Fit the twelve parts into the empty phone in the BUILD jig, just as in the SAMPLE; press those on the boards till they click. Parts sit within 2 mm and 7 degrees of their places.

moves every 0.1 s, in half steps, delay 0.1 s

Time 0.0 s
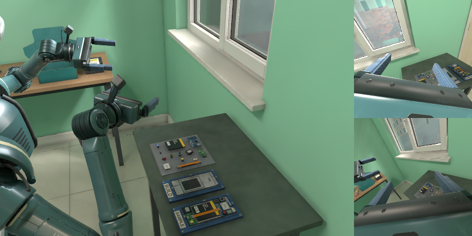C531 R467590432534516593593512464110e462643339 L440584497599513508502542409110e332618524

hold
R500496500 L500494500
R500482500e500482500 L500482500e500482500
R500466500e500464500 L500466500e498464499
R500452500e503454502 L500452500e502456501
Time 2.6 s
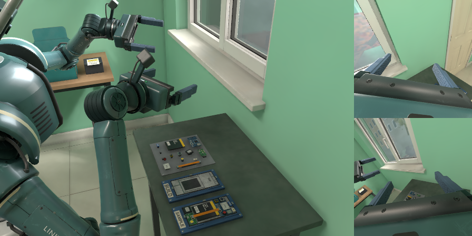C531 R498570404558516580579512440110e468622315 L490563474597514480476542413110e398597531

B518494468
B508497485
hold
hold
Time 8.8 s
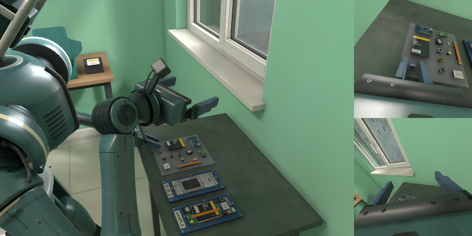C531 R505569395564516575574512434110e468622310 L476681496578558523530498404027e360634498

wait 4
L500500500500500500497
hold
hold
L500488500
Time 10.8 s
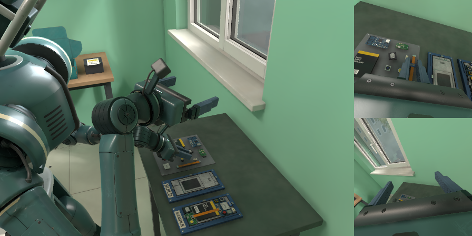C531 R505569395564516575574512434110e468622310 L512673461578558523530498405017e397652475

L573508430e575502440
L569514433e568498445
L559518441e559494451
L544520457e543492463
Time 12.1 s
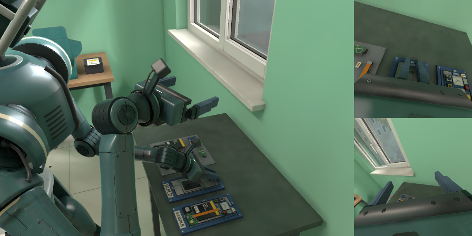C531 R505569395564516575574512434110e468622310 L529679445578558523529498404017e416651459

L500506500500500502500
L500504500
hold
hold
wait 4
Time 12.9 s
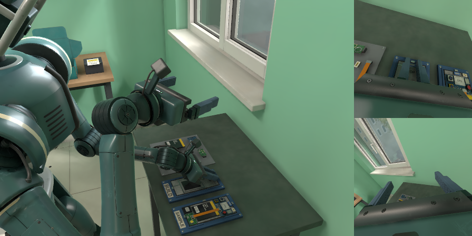C531 R505569395564516575574512434110e468622310 L529680445578558523529498404017e416651459

L500502502500500500506
hold
hold
L500500500
L500494500
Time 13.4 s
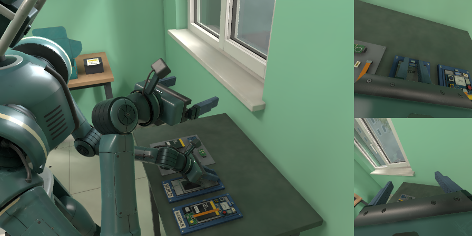C531 R505569395564516575574512434110e468622310 L529680445578558523529498404023e416651460

L500482500
L497474508497500506500
L489474518495502517500
L482480533493502529494
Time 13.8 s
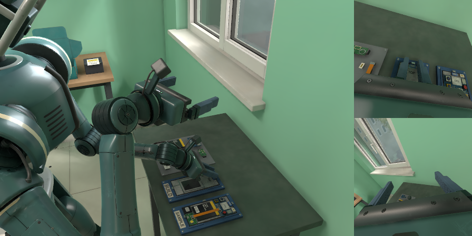C531 R505569395564516575574512434110e468622310 L528676447575563521529498404023e416650462

L474488546489502541500
L468494553486502546500
L464498555485504550500
L464506555485504550500
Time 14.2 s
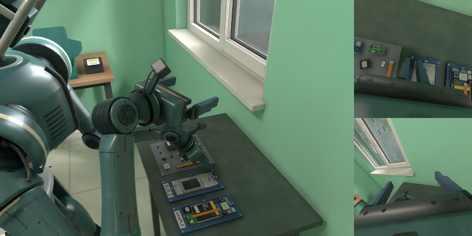C531 R505569395564516575574512434110e468622310 L522674458551585513527499404017e423647469

L464512555485504550500
L464516553485502548500e542466552
L467518549488502545500e540460562
L474522542490502537500e531462554
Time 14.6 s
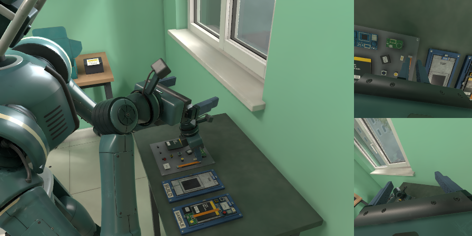C531 R505569395564516575574512434110e468622310 L514678469519598503525498403017e431640479

L481522529491502527500e522470538
L489516518495500515500e512482524
L495508507
hold
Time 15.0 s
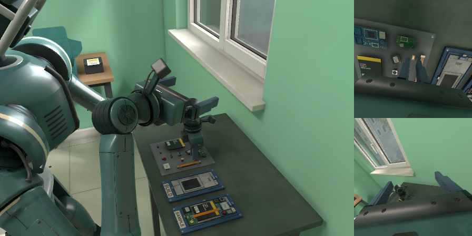C531 R505569395564516575574512434110e468622310 L512681474505600499525498403017e434636484

hold
hold
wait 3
L498510498502500500500
L498520498
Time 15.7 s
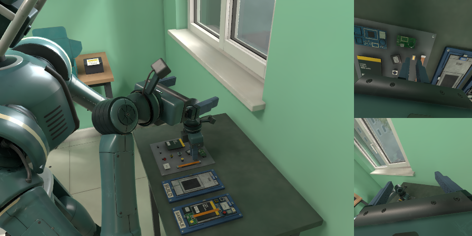C531 R505569395564516575574512434110e468622310 L512682473505600500525498403017e434636484

L498520500502498500500
L500512500
L500504500500500500500
hold
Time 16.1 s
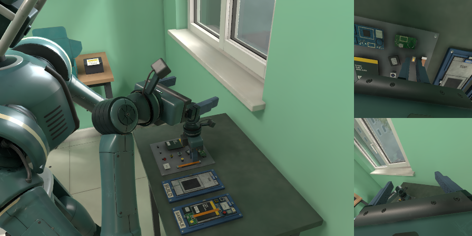C531 R505569395564516575574512434110e468622310 L511685473505600500526499403017e434637484

hold
L500500500500500500490
hold
L500500500
hold
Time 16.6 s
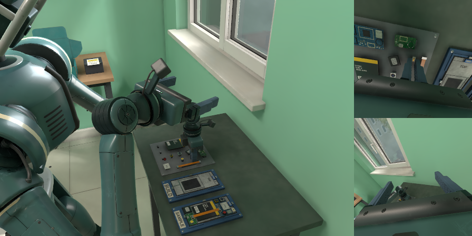C531 R505569395564516575574512434110e468622310 L511685473505600500526499403007e434637484

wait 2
L500488500
L500476498500498500500
L508472491500486500500
L513474482500474500500
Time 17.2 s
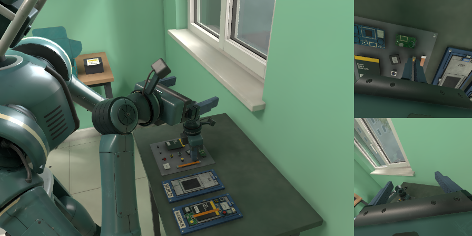C531 R505569395564516575574512434110e468622310 L511682473505600500527499404007e435636483

L518476469500462500500
L521476461500452500500
L524480457500446500500
L524486457500444500500
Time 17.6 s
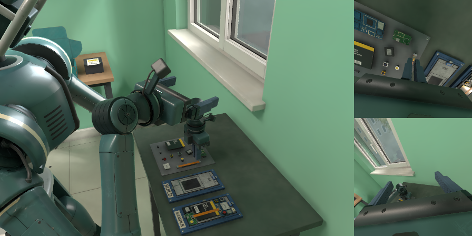C531 R505569395564516575574512434110e468622310 L516676465505600501559498420007e440635476

L524492457500444500500
L524498455500444500500
L524500455500444500500
L524500455500442500500
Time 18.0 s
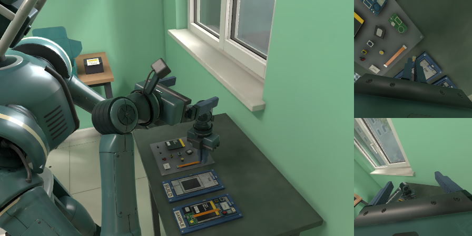C531 R505569395564516575574512434110e468622310 L521675457504600502584498446007e446633466

L522500455500442500500
L522500455500444500500
L522504453500444500500
L522510453500446500500
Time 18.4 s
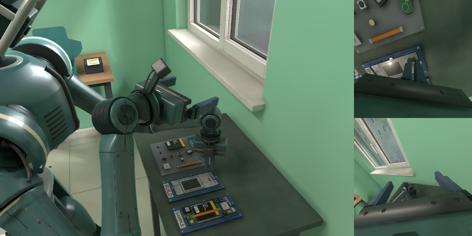C531 R505569395564516575574512434110e468622310 L526675447502600502599498486007e451628457

L520516457500448500500
L517518462500454500500
L513520472500466500500
L509520481500476500500
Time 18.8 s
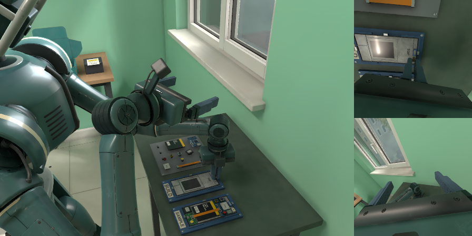C531 R505569395564516575574512434110e468622310 L529679438501600502598499522007e455622450

L504512490
hold
hold
hold
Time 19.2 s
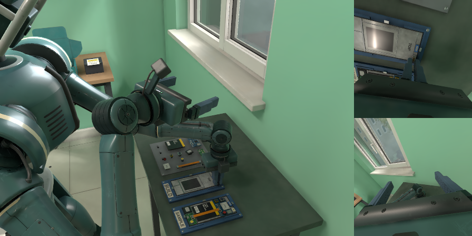C531 R505569395564516575574512434110e468622310 L530681436501600502596499529007e456621449

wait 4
L502500502
hold
hold
hold
L500504500500498498500
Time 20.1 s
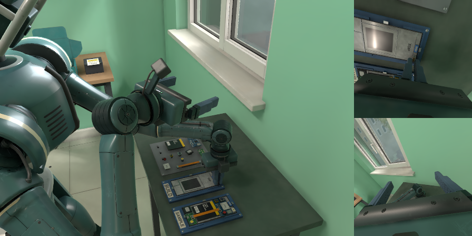C531 R505569395564516575574512434110e468622310 L530681437501600502596499529007e456621449

L502508500
L502510500
L502506498
hold
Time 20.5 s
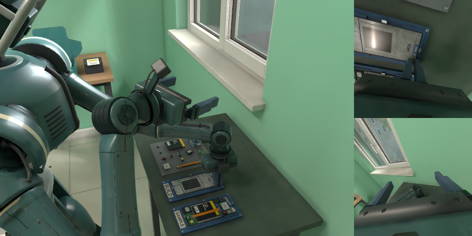C531 R505569395564516575574512434110e468622310 L531682437502600502595498530007e456621449

hold
hold
L500500500500498500506
hold
hold
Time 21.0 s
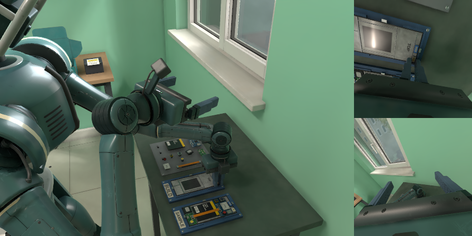C531 R505569395564516575574512434110e468622310 L531682437502600502595498531013e456621449

hold
L500494500
L500484500
L498476512504506499500
L495474530511518494500
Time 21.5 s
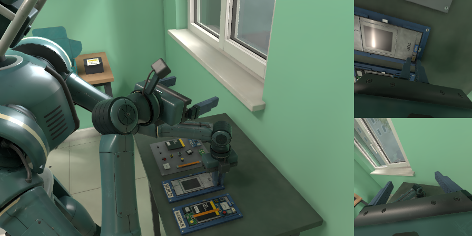C531 R505569395564516575574512434110e468622310 L531680437502600502595498530013e455622449

L489476549520530491540e468542521
L484480566526540488540e458552533
L483484576529546485540e451554548
L482492580531548483540
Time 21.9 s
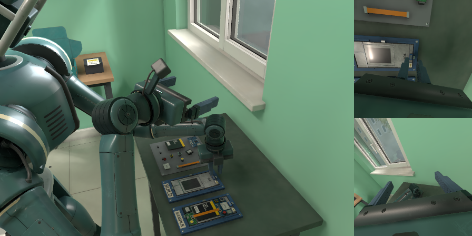C531 R505569395564516575574512434110e468622310 L528675448512598517599487505029e447632456

L482496582533550483540
L482500582533550485538
L482498580531550485500
L482498578531550483500
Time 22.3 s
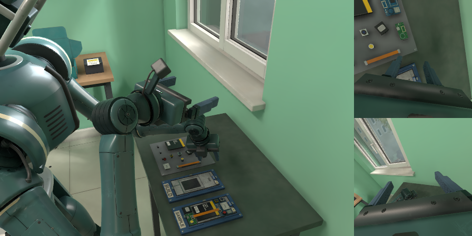C531 R505569395564516575574512434110e468622310 L524674466533589532591479465065e433641473

L480498580531550483500
L480498578531548483500
L480500580531550483500
L480504578531550483500
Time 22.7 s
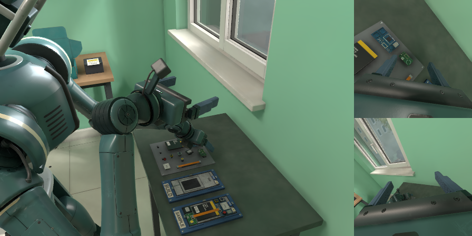C531 R505569395564516575574512434110e468622310 L519673485559573535565482426081e417641493

L481508576531546485500
L482514568529542487500
L486518556522536488500
L489520541516528491500e460482530
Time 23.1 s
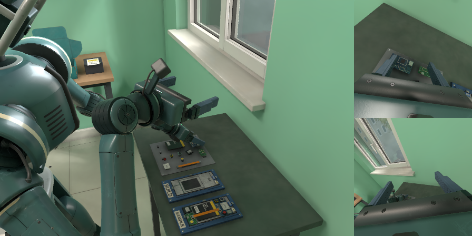C531 R505569395564516575574512434110e468622310 L516676498575560528540494408081e403634509

L494516523509516493500e478492512
L496508510e491498505
Le498500500
hold
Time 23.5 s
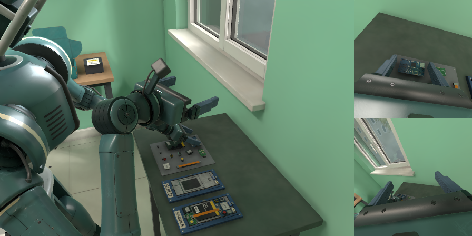C531 R505569395564516575574512434110e468622310 L514678502580555524530498405081e400633510

hold
L500508498500500502500
L501514496
L501514496
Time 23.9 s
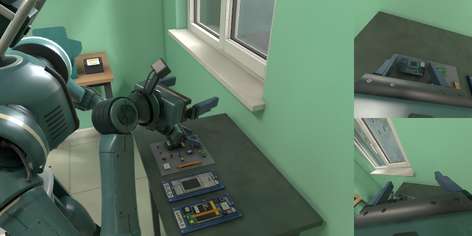C531 R505569395564516575574512434110e468622310 L514680502579556524530498405081e400633510

L500510498
L500506500
hold
hold
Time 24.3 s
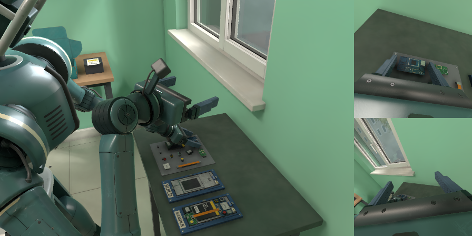C531 R505569395564516575574512434110e468622310 L515681502579556524530498405081e400634509

L500500500498500500487
hold
hold
hold
